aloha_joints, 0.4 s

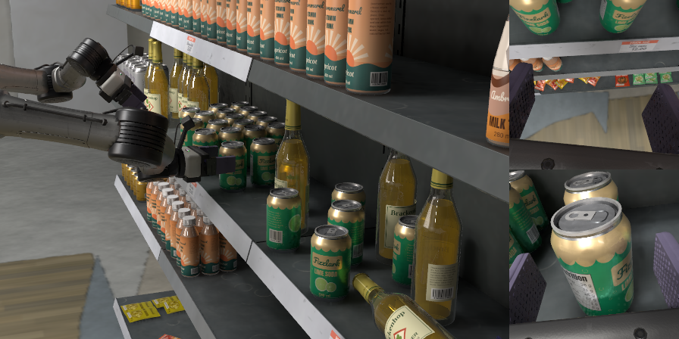R joints 82 25 -112 101 -17 -75 -67, 640 -58 83, 99 11 -3, 11 -99 0, 94. L joints 68 47 -60 135 45 -94 -120, 488 169 184, 70 -10 -71, -21 -98 -6, 94. Torso joints 502. Base. Camera 145 -1703 546, 32 91 -27, 94 -33 0
[1.186, 0.813, -1.044, 2.348, 0.793, -1.648, -2.089, 1.00, 1.429, 0.431, -1.952, 1.760, -0.305, -1.301, -1.161, 1.00, 0.502, 0.000, 0.000, 0.000]

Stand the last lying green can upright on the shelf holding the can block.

[1.187, 0.812, -1.044, 2.348, 0.793, -1.648, -2.089, 1.00, 1.503, 0.515, -1.907, 2.049, -0.228, -1.465, -1.274, 1.00, 0.502, 0.000, 0.000, 0.000]
